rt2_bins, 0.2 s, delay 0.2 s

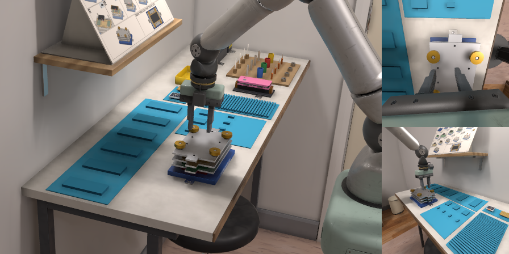R 520 -104 99, 1 0 -100, -99 -11 0, 40. Camera 67 1387 839, 28 -86 -43, -94 -33 5

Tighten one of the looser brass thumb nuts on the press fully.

0 123 135 128 128 130 209 162
